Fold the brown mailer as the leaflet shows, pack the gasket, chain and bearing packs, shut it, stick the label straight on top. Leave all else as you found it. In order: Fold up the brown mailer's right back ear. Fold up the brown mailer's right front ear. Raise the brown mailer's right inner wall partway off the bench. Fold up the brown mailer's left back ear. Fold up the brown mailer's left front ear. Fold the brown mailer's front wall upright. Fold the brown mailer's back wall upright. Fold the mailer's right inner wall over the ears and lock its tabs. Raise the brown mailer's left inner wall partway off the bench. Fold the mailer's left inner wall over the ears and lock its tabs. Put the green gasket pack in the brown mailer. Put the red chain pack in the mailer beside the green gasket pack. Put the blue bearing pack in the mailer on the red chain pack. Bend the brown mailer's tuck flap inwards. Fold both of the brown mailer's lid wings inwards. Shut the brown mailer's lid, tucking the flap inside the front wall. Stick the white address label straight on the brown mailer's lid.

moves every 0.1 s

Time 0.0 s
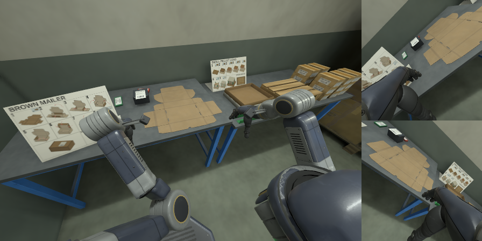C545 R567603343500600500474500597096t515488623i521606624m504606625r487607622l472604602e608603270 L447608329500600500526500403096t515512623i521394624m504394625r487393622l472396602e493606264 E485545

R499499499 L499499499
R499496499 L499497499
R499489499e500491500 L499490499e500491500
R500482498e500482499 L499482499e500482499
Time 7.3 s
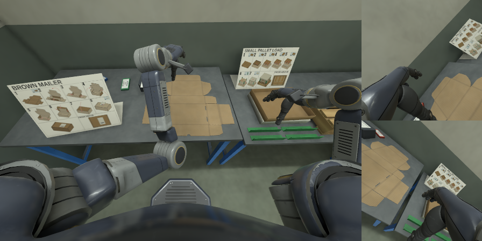C558 R595599324500600500500500600096t515488623i521606624m504606625r487607622l472604602e615599244 L500582376511589545463546419096t515512623i523394624m506394625r490460566l479462560e490605282 E500557

L537486523514515494500e476507515
L536491521512515493500e473507515
L534498518509514491500e471507514
L530505516507513490500e469507512
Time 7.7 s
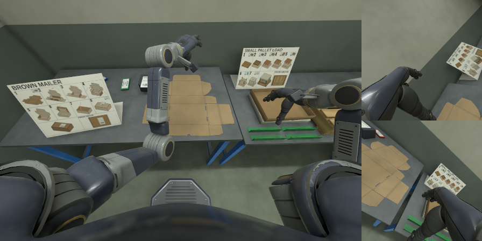C558 R595599324500600500500500600096t515488623i521606624m504606625r487607622l472604602e615599244 L517578386530578555452562438096t515512623i523394624m506394625r490460566l479462560e479608289 E500557

L524512515504511488500e468506511
L519518515499509486500e467505511
L516522512495507486500e468502512
L516521508492505489500e471497512
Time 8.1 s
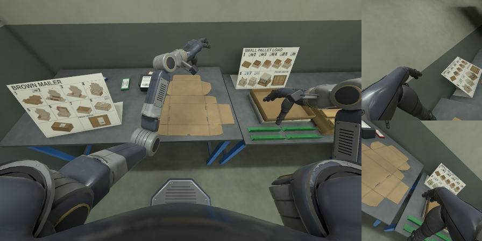C558 R595599324500600500500500600096t515488623i521606624m504606625r487607622l472604602e615599244 L527585393550571549456570443096t515512623i523394624m506394625r490460566l479462560e465609294 E500557

L518517502490505493500e476491514
L520514496488505496500e480487516
L521514491487504499500e483484517
L518515489486503503500e485481517
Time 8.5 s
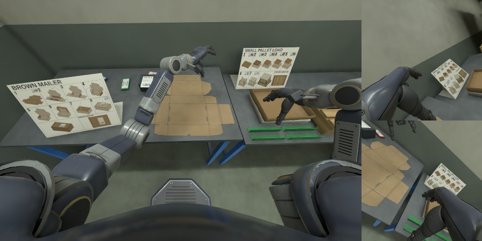C558 R595599324500600500500500600096t515488623i521606624m504606625r487607622l472604602e615599243 L537592391558575532456562434096t515512623i523394624m506394625r490460566l479462560e455604301 E500557

L513516490486501505500e486479517
L507519493486498506500e487478516
L499522496486496508500e487477515
L491523499487494508500e487477514
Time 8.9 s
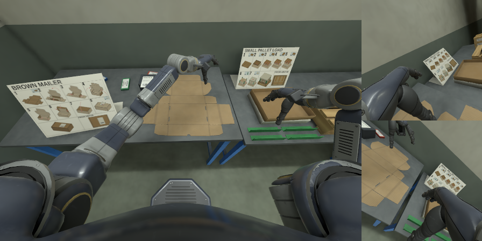C558 R595599324500600500500500600096t515488623i521606624m504606625r487607622l472604602e615599243 L541600388551584517453544424096t515512623i523394624m506394625r490460566l479462560e449595308 E500557

L485524502488492508500e487477512
L479524505489490508500e488478510
L474522508490488509500e489477509
L471520510492487508500e490479508
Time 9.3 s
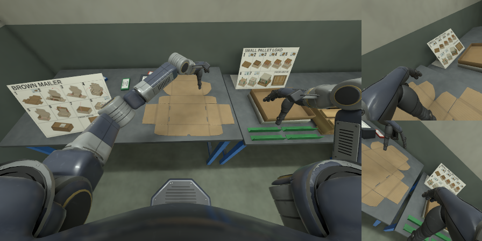C558 R595599324500600500500500600096t515488623i521606624m504606625r487607622l472604602e615599243 L533612390538592507460523411096t515512623i523394624m506394625r490460566l479462560e444585312 E500557

L469518511494487507500e490481506
L467516510494488507500e492482505
L467513510495488506500e492483504
L469512509496488505500e494486503
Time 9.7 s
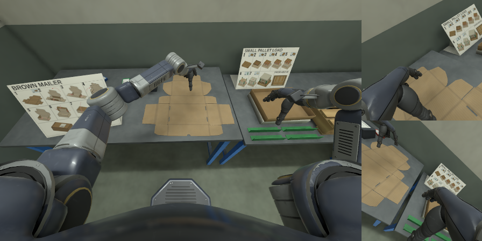C558 R595599324500600500500500600096t515488623i521606624m504606625r487607622l472604602e615599243 L517621395526597504479510403096t515512623i523394624m506394625r490460566l479462560e439578315 E500557

L471510508497488504500e495488503
L474508506497489503500e496490502
L479506504498491502500e496491501
L483505503498493501500e498494501
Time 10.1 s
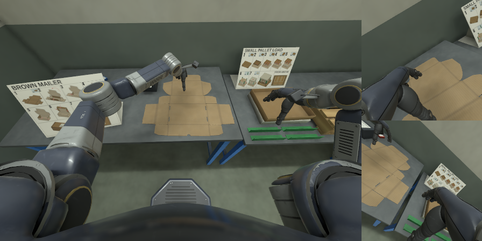C558 R595599324500600500500500600096t515488623i521606624m504606625r487607622l472604602e615599243 L507625398521598503493505400096t515512623i523394624m506394625r490460566l479462560e436573315 E500557

L487504502499495501500e500496501
L491502501500497501500
hold
hold
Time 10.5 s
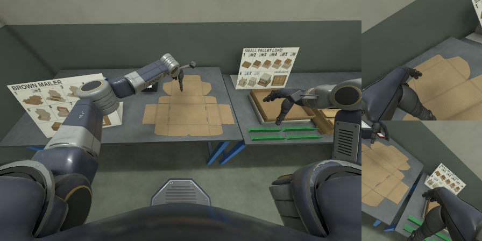C558 R595599324500600500500500600096t515488623i521606624m504606625r487607622l472604602e615599243 L502627400519598504500504400096t515512623i523394624m506394625r490460566l479462560e435572315 E500557

hold
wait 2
L499499498
L498498498
hold
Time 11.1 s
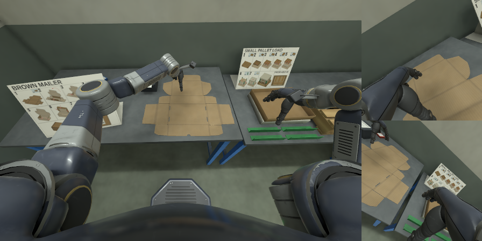C558 R595599324500600500500500600096t515488623i521606624m504606625r487607622l472604602e615599243 L502627400519598504500504400096t515512623i523394624m506394625r490460566l479462560e435572315 E500557

hold
R498500500501499500500t500501500i500499500m500499500r500499500 L500500498t500499500i500501500m500501500
R493504505503496502500t500503501r500497500l500498501 L500503498m500502500
R487508510505492503500t500513503i500492502m500494500r500495500l500496502 L499507498t500497501i500502501m500503500
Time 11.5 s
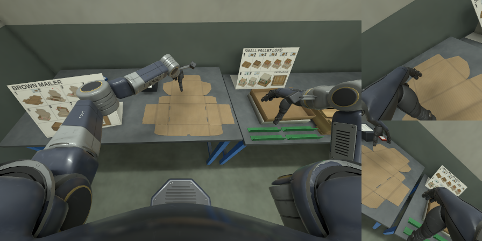C558 R594600325499600502497498600096t515489623i521604624m504606625r487605622l472604603e614600243 L502627399519598504500504400096t515511623i523396624m506395625r490460566l479462560e435572315 E500557

R484510512506490504500t500505501i500496501m500499500 L499508499
R484511512507490504500t500509502i500494502m500499501r500495500l500497502 L499508499499499500500t500497501i500504501m500503500
R485511512507490504500t500499499i500498500m500497500r500497500l500501499 L499508499t500494501i500504501m500502500l500499499
R485510512507490504500t500503501m500497500r500496500l500497502 L499508499500500500500t500496500m500503500l500499500
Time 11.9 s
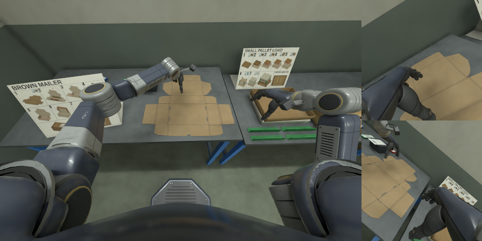C558 R587605331492599511482488598086t515499626i521598626m504602626r488599622l472600604e608607243 L502631399519598503501503400093t515507625i523399626m506398625r490460566l479461560e436574315 E500557

R485510512507490503500t500512501i500494501m500496500r500497500 L499508499t500495501i500502500m500503500
R485511512507490503500t500501499i500498499m500496500r500495500l500495502 L499508499t500488502i500506501m500507500r500500497l500500498
R485511512506490504500t500496498m500496500l500497501 L498508498t500498500i501499500m500501500r500500499l501500500
R485510512506491504500t500495498i500500499m500496500r500495500 L498508498t500493500i500502500m500504500r500500499l501500499
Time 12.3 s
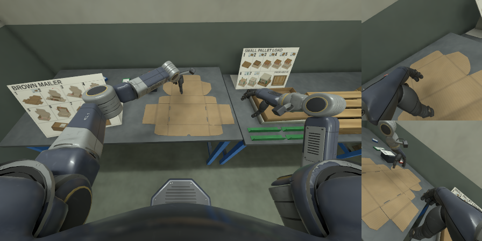C558 R580610338483597519467476591081t515500625i521594625m504597626r488594622l472594607e603613244 L502636399519598503500503400081t515498626i524402626m506403625r490460565l479461559e437576315 E500557

R485510512507491504500t500501499i500496500m500496500l500498501 L499508499t500505498i500500499m500501500r500500502l500500501
R486511512507490504500t500504500i500495500m500496500r500495500l500495502 L500508499t500502499i500502499m500503500r500500501
R486511511507490504500t500505500i500496500m500495500 L500508498i500502499
R486511511507490504500t500505500i500496500m500495500r500495500l501495501e494505504 L499508498t500493500i500502500m500504500
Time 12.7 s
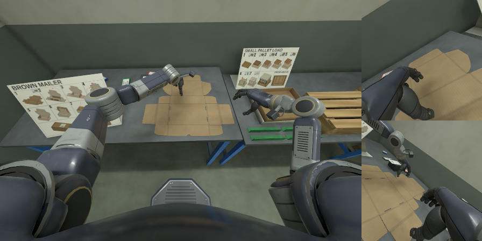C558 R573615344474593526456465582071t515504624i521589625m504591626r488588622l472590609e598617245 L502639399519598503500503400079t515500624i523405625m506406625r490460566l478461559e438578314 E500557

R485511511507490504500t500505500i500495500m500495500 L499508499t500483500i500506501m500509499r500500497l501500498
R486510512507490504500t500505500i500495500m500495500r500495500l500495500 L499508499t500499500i500502500m500501500r500500501l501500500
R486510512506490504500t500505500i500495500m500495500l500497500 L499507499t500496500i500506500m500504500r500500499l500500499e503500500
R486511511506491504500t500504500i500495500m500495500r500495500l500496500 L499507499t500505500i500503500m501500501r500500501l500500501
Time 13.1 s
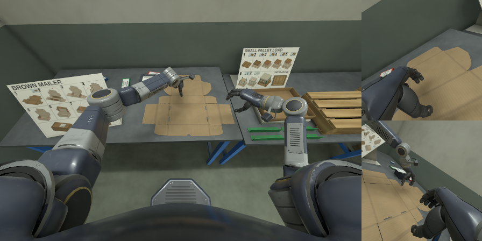C558 R567620350464589529446455571058t515510624i521583625m504585626r488583622l473584609e596618248 L502643399519598503500503400065t515492625i523411626m506411625r490460565l479461559e439579314 E500557

R486511511507491504500t500504500i500495500m500495500l500497500 L499507499r500500501
R487511512507490503500t500504500i500495500m500495500r500495500l500495500 L499508498t500501500i500502500m500502500
R487511512507490503500t500504500i500496500m500495500 L499508498t500496500i500501500
R486511512507490504500t500504500i500495500m500494500r500495500l500495500 L499509499t500499500
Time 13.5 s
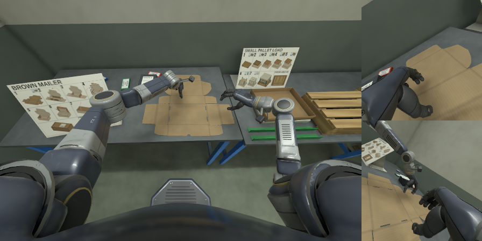C558 R561625356454583532439445557047t515515624i521577625m504578626r488577622l473579609e594619253 L502647399519598503500503400063t515491625i523413626m506414625r490460566l479461559e440581314 E500557

R486511511506490504500t500504500m500495500 L499512499t500497500i500501500m500503500
R488511511506490504500t500504500i500495500m500494500r500495500l500495500 L500516498t500489499i500506500m500507499r500500497l500500498
R490512512507491504500t500504500 L500520498t500500499i500499500m500501500r500499500l501500500
R490514513507491503500t500504500i500497500m500496500r500496500l500497500 L499519499t500504500i501500500m500498501r500500501l500500501
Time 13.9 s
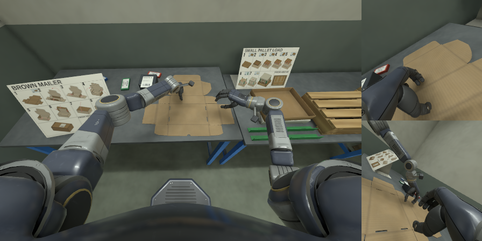C558 R556631362444577532435436541037t515520624i521571625m504571626r488572622l473573609e593618261 L502655399519598503500503400056t515487624i523414626m506417625r490460565l479461559e442584312 E500557

R490520517505493502500t500504500i500498500r500498500 L499514499m500496500
R491527522503496502500t500506499i500496499m500497499 L499510498m500498500
R494533527501498501500t501512498i500493499m500497499 L499508499
R496534527t500501500i500501500m500501500 L499510498
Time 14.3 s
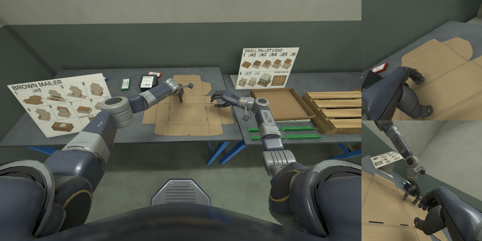C558 R552643373440574531435433535023t516529623i521566625m504568625r488571622l472573609e590614274 L502658400519598503500503400063t515493624i524415626m506415625r490460566l478461560e445586312 E500557

R498522517
R500508506t499495501 L499510497t500499500
hold
hold
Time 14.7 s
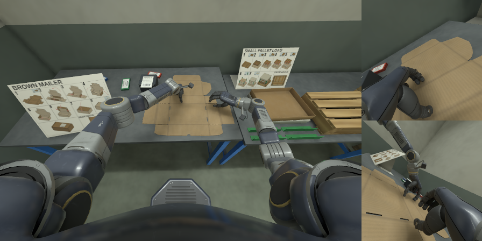C558 R552647376441574531435433535031t515524624i521570625m504570625r488571622l472572609e588612281 L502658400519598503500503400063t515493624i524415626m506415625r490460566l478461560e445587312 E500557

R500502500 L492510487t500498500
R499503500 L485510477e468504496
R499503499 L481510473
R499503498e502498500 L480510472t495506501m499503501
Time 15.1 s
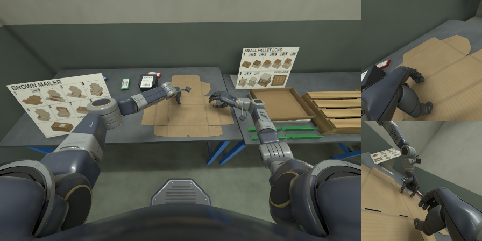C558 R552648376441574531435433535031t515524624i521570625m504570625r488571622l472572609e588612280 L498658394519598504500504400058t518486624i524415626m507411625r490460566l478461560e434587311 E500557

R499502499 L481508471t495507500m499505500
R500502500 L481508471t495509500m499505501
R499503499 L483508473t495510500m499506501
R499503499 L485508476t495510500
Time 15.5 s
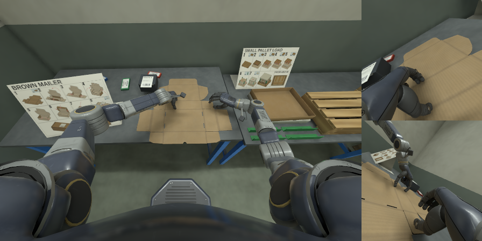C558 R552650375441574531435433535031t515524624i521570625m504570625r488571622l472572609e588611281 L490658382520598505500505400059t516488624i524415626m507414625r490460566l478461560e422589306 E500557

R499503499 L490508484t495510499m499505500
R499503499 L496508494t495509499m499503500
R499503499 L499508498t495509499
R499503500500501500500 L500508499m499500501
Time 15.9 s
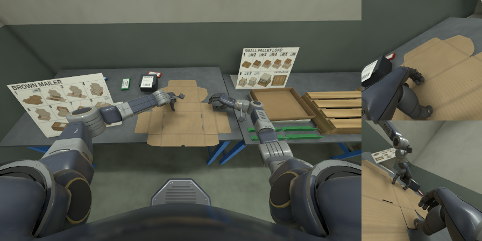C558 R552652375441574532435433535031t515524624i521570625m504570625r488571622l472572609e588611281 L489658381520598504500504400061t515493624i524415626m506418625r490460566l478461560e419590304 E500557

R499502500 Lt496507500
Lm500497501
Lt497505500m500496502
Lt497505500m500495502
Lt497504500m500494502
Lm500493502
R500499499 Lm500493502
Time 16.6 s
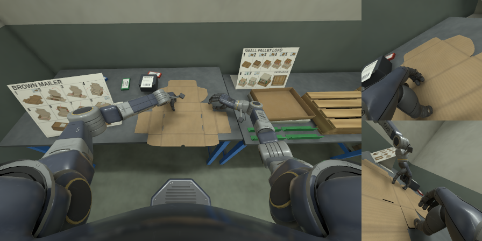C558 R552652376441574532435433536031t515524624i521570625m504570625r488571622l472572609e588612281 L489658382519598504500504400061t514493625i524415626m506418625r490460566l478461560e420590305 E500557

Lt500500499i499500500m500500501r500500499
R499499499 Lt501494500i499503500m500503500r500500498l501500498
Lt501492500i499504500m500504500r500500497
Lt501494500i500502499m500503500r500500497l501500497
Lt500496500i500499499m500502500r500500497
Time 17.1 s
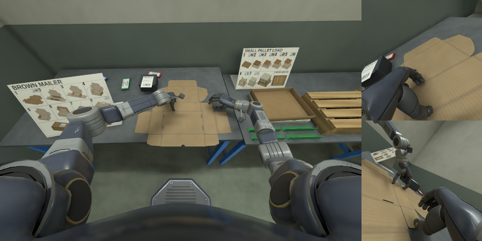C558 R552652375441574532435433536031t515524624i521570625m504570625r488571622l472572609e588612281 L489658381519598504500504400060t515493624i523418626m506418624r490460563l479461558e420590305 E500557

R504501502 L500509497t500498500i500497500r500500497l500500498
R512504506500499500500 L500511497t500499500m500501501r500499498l500499498e503501501
R513507507 L500513497i500498500r500499500l500499500
R508509504 L500514497t500500501l500500501
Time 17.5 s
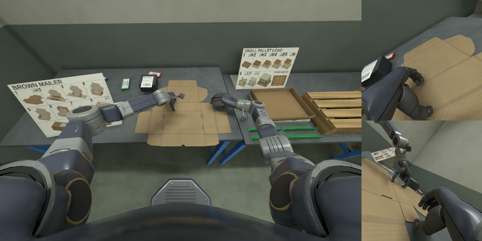C558 R556653377441574532435433535031t515524624i521570625m504570625r488571622l472572609e587608287 L489658382520598504500504400061t515493624i523415625m507419624r490460561l479460555e420589305 E500557

R502508502 L500515496r500500502
R497504501 Ll500501502
R493501500 Lm499499501r500500502
R491500499t500499500 Lt500497500i500501500m499500501
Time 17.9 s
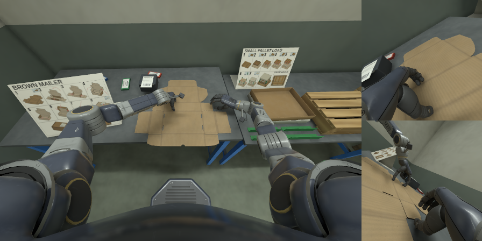C558 R556655378441574532435433535030t515525624i521570625m504570625r488571622l472572609e586607289 L489658382520598503500503400062t516494625i523414625m507419624r490460563l479461558e420589306 E500557

R490500499 Lt500494500i500502500m499502501r500499499l500499499
R490500500 Lr500500497l501499498
R491497500499500498500 Lt500495500l501499498
R490492501497500494500 Lt500497500i500499500m499501501r499499498l500500498
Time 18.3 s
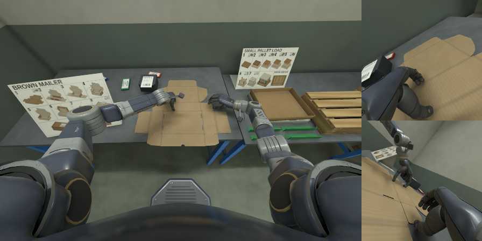C557 R552654378442575531433434536034t513521624i521570625m504570625r488571622l472572609e586610286 L489658382520598503500503400061t515494624i523416625m507419624r491459561l479460556e420589306 E500557

R489486501495500491500t503503500 Lt500498500r499499499
R487481501493500488500t504506500e513496494 Lt500498500m499500501r500500501l500501500
R483480502492500487500t505508500e513490499 Lt500499500i500499500l501500501
R480481502492500486500t507510499 Lr500500502l501500502
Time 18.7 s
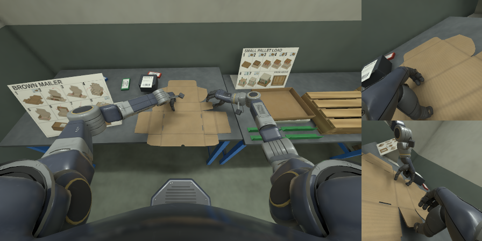C558 R549649378455586525425448540038t511517625i521570625m504570625r488571622l472572609e591608283 L489658382520598503501503400062t515494624i523415625m507419623r490459561l478460555e420589306 E500557

R477483501492500486500t508512499 Lm499499502r500500502
R474485501492499487500t509514499 Li500499500l500501502
R486490501t510515498 Lr500500502
R509496499502500505500t510515498 Lt500500501
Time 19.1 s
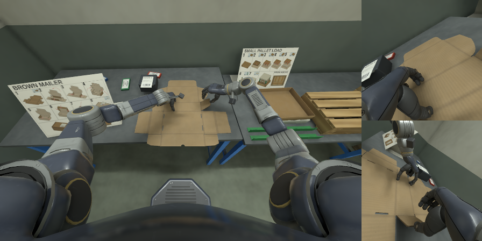C557 R543641379474595515416470544033t513522625i521570625m504570625r488571622l472572609e594602288 L489659382520598504501504400063t515494624i523414625m507419623r490459564l479461558e420589306 E500557

R526508498506501513500t509512498
R532519498508501515500t502502500
R526528499507500514500t496494501
R516534499506500512500t495492501 Lt499500500
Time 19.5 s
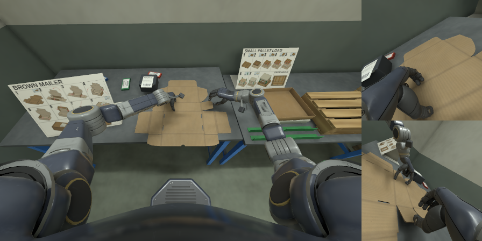C558 R554648379455586524424449541025t519530624i521570625m504570625r488571622l472572609e591608284 L489658382520598503501503400062t516494624i523414625m507419624r490459564l479461558e420589306 E500557

R507528499504500508500t496494501 Lt499499500m499500501
R502514500 Lt500498500i500501500r500500499
Ll500499499
Lt499498500
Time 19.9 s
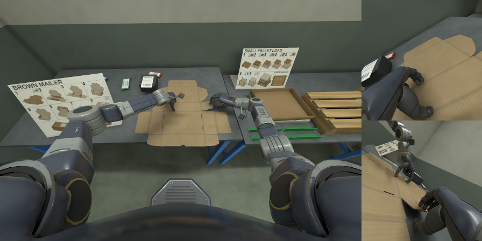C558 R555655378449582527428442539031t516524624i521570625m504570625r488571622l472572609e588608286 L489659382520598503501503400062t516494624i523414625m508419623r490459564l479461558e420589305 E500557

Lt499499500i500499500
hold
Lm499499502r500500501l501500501
R501500501
hold
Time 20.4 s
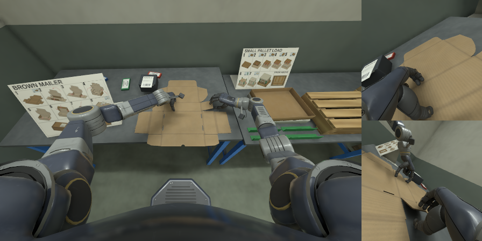C558 R556655378450582527428443539031t515524625i521570625m504570625r488571622l472572609e588608286 L489659382520598504501503400063t516495624i523414625m508419623r490459564l479460558e420589306 E500557

Lt499500501
R499501500
hold
R498501500
R491501502 Lt499498500i500501500m499500501
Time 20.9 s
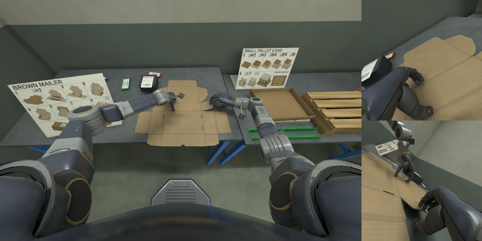C558 R555655379450582527428443539031t515524625i521570625m504570625r488571622l472572609e588608286 L489659382520598503501503400063t516494625i523414625m508419624r490459564l479460558e420589306 E500557

R484500504e498501501 Lt500496500i500502500m499501501r500500499l500500499
R482494503e501502498 Lr500500498l500500498
R483486502 Lr500500497
R481478501 Lt499497500i500499500m498500501
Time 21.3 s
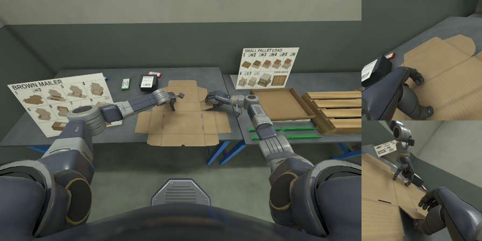C558 R547651380450582527428443539031t515524625i521570625m504570625r488571622l472572609e588609285 L489658382520598503501503400062t516494624i523415625m508419623r490459562l479460556e420589306 E500557

R477475500 Lt499498500
R467479499 Lt499499500r500500501
R458485500 Lm499500502l500500501
R455498500e490504502 Lr500500502
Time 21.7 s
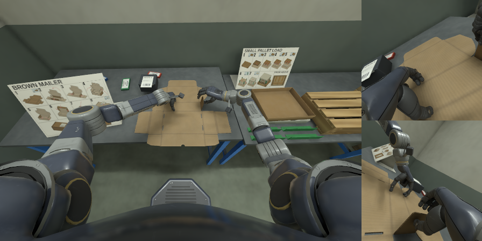C558 R534643380450582527428443539032t515523625i521570625m504570625r488571622l472572609e587611283 L489658382520598503501503400063t515495624i523414625m507419623r490459562l479460556e420589306 E500557

R459511500 Lm499499502l500500501
R470520500 Li500499500l500500501
R480524500 L501515495t499499501r500500501
R489522500t501502499
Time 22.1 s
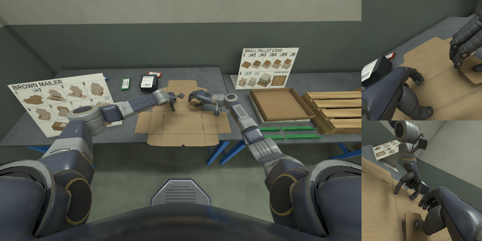C558 R521650380450582527428443539032t515523625i521570625m504570625r488571622l472572609e581614285 L489659382520598504501504400063t516495624i523414625m508419623r490459564l478460558e420589306 E500557

R496516500 Ll501500501
R502498500 Lt499500500
R507481500t500498501
R516473501t500497501 Lt499499500i500501500
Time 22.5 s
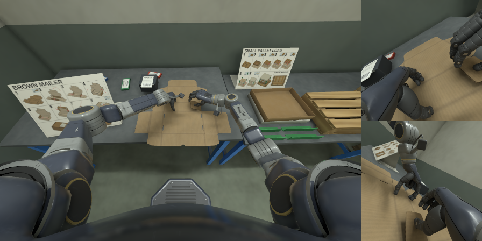C558 R521650380450582527428443539029t515526624i521570625m504570625r488571622l472572609e581614284 L489659382520598503501503400063t516494624i523414625m508419623r490459565l479460558e420589306 E500557

R524474500e518492498
R530479500e518491498
R534484498e515494495 L501512495t499499500
R535488489501505502500e514507478 L501497491i500499500
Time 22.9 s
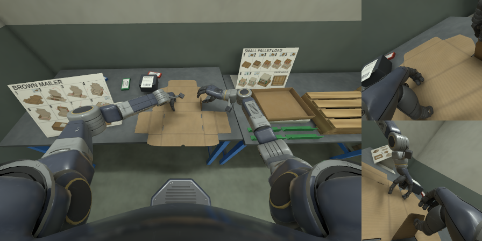C558 R535639379450582528429442540031t515524624i521570625m504570625r488571622l472572609e588611282 L489658381520598503501503400062t516493624i523414625m508418624r490459565l479460559e420589305 E500557

R533490478502510504500e510518459 L502481484t499500500
R527494467503509504500e503521454 L503479470
R521498460502504503500e497518457 L504488455
R515503458501501502500e492517461 L504497449t500498500i500501500m500496500r500501501l500501501
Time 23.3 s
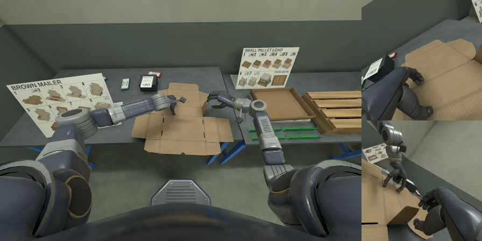C558 R546638366449578536436438545031t515524624i521570625m504570625r488571622l472572609e590620262 L490652369519598503500503400063t515494624i523414625m507418625r490459565l479460559e413589301 E500557

R512507459501500501500e487515463 L504500450
R508508467 L503501460
R503504484 L502500480
R500502496
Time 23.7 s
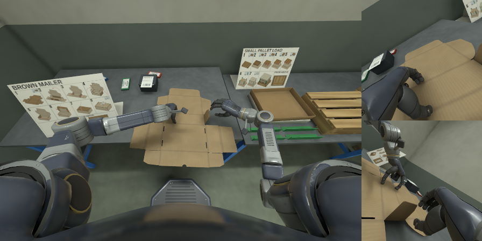C558 R550640354449577538437436545031t515524624i521570625m504570625r488571622l472572609e585625250 L492652354519598504500504400063t515492624i523414625m507414625r491460566l479461559e409593296 E500557

hold
hold
hold
R503501485501500501500 L500499484
